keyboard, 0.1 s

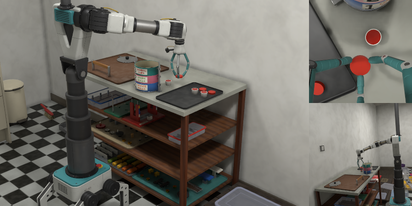R 150 926 2647, 0 100 0, 19 0 98, 41, tips 0 -27 199, 23 13 199, -23 14 199. Base. Camera 995, 0 39 92, 100 0 0

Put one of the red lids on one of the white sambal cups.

> a7 f4 w3 x15
